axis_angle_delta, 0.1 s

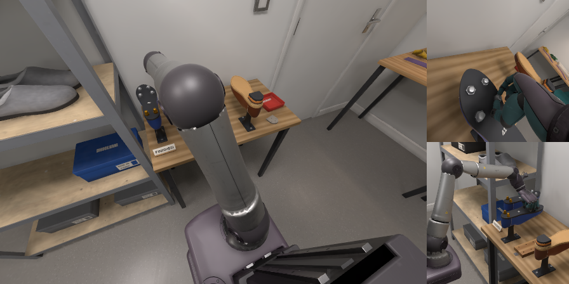R 605 -11 169, 0 0 -100, 40 -92 0, 5, tips 18 33 107, 18 60 108, 7 45 63, -10 43 56, -22 41 51. Base. Camera 11 124 626, 56 -25 -79, -40 -91 0

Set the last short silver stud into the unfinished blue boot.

position: -0.1 0.0 0.3; rotation: -0.52 0.07 -0.85 0.5; gripper: 0.0; thumb: 0.0 0.7 -0.3; index: 0.1 -0.8 -0.4; middle: 0.0 0.0 0.0; ring: 0.0 0.0 0.0; little: 0.1 0.0 0.1
base: 0.0 0.0 0.0
